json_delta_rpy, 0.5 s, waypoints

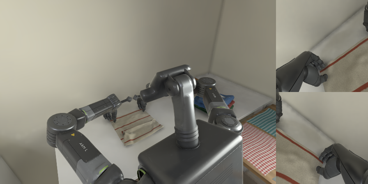R 624 -187 18, 0 0 -100, 100 -8 0, 20, tips 15 29 124, 21 64 125, 4 64 125, -13 65 122, -28 67 109. L 643 22 19, 0 0 -100, -100 8 0, 20, tips 15 -29 125, 21 -65 126, 4 -64 126, -12 -65 121, -28 -67 109. Base. Camera -106 288 675, 73 -45 -51, -55 -84 -5

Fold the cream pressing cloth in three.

{"right": {"position": {"x": -0.4, "y": 0.1, "z": -6.3}, "thumb": {"thumb_x": 0.1, "thumb_y": -0.3, "thumb_z": 0.0}, "index": {"index_x": 0.0, "index_y": 0.2, "index_z": 0.1}, "middle": {"middle_x": 0.0, "middle_y": -0.1, "middle_z": 0.3}, "ring": {"ring_x": 0.0, "ring_y": -0.1, "ring_z": 0.0}, "little": {"little_x": 0.1, "little_y": -0.2, "little_z": 0.0}}, "left": {"position": {"x": -0.1, "y": 0.1, "z": -5.5}, "thumb": {"thumb_x": -0.1, "thumb_y": -0.1, "thumb_z": 0.0}, "index": {"index_x": 0.0, "index_y": 0.1, "index_z": 0.0}, "middle": {"middle_x": 0.0, "middle_y": 0.1, "middle_z": 0.0}, "ring": {"ring_x": 0.0, "ring_y": 0.1, "ring_z": 0.0}, "little": {"little_x": 0.1, "little_y": 0.1, "little_z": 0.0}}, "base": {"forward": 0.0, "left": -0.1, "turn_left": 0.0}}
